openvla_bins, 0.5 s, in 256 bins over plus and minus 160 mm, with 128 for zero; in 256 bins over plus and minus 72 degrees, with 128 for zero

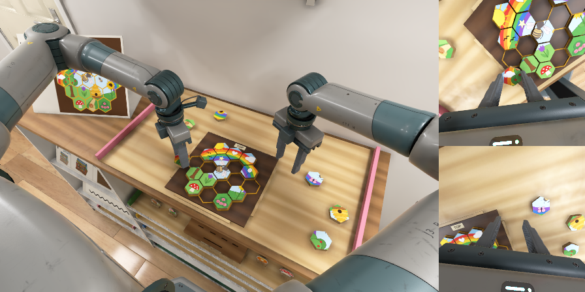R 205 48 755, 4 65 76, 56 62 -55, 56. L -118 36 784, 4 65 76, 47 66 -59, 45. Base. Camera 674, -4 -65 -76

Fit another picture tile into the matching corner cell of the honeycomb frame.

175 147 120 127 113 112 111 151 127 138 126 102 97 69 128 128 128
